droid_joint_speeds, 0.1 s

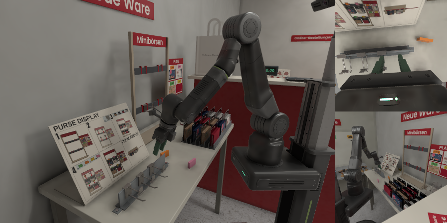R joints -19 35 101 -26 34 70, 558 52 122, 28 -16 -95, -50 -87 0, 40. Torso joints 524. Base. Camera 534 813 524, -2 -96 -29, -100 2 1

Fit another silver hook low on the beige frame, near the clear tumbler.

[-0.28, 0.15, 0.07, -0.30, -0.11, 0.59, 0.64, 0.001, 0.000, 0.000, 0.00]
